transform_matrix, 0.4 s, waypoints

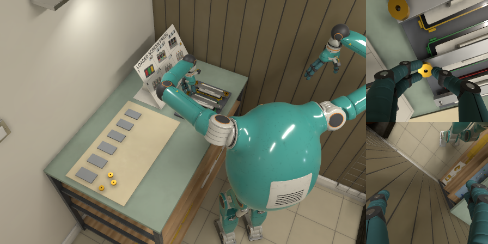R 268 -350 1153, 0 0 -100, 0 100 0, 126, tips 0 -75 146, 12 74 147, -12 74 147. L 560 225 860, 0 -1 -100, -91 -42 0, 14, tips 0 16 145, 12 -15 146, -12 -15 146. Base. Camera -711 571 2262, 60 -15 -79, -23 -97 0
right matrix: -1.000 0.000 0.000 0.268 0.000 1.000 -0.001 -0.350 0.000 -0.001 -1.000 1.153; gripper: 0.126; thumb: 0.000 -0.075 0.146; index: 0.012 0.074 0.147; middle: -0.012 0.074 0.147
left matrix: 0.421 -0.907 0.003 0.560 -0.907 -0.421 -0.008 0.225 0.009 0.000 -1.000 0.860; gripper: 0.014; thumb: 0.000 0.016 0.145; index: 0.012 -0.015 0.146; middle: -0.012 -0.015 0.146
base: 0.000 0.000 0.000

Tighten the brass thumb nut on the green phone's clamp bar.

right matrix: -1.000 0.000 0.000 0.267 0.000 1.000 -0.001 -0.350 0.000 -0.001 -1.000 1.153
left matrix: -0.371 -0.929 0.005 0.560 -0.929 0.371 -0.011 0.227 0.008 -0.009 -1.000 0.860; gripper: 0.000; thumb: 0.000 -0.005 0.135; index: 0.012 0.000 0.140; middle: -0.012 0.002 0.139
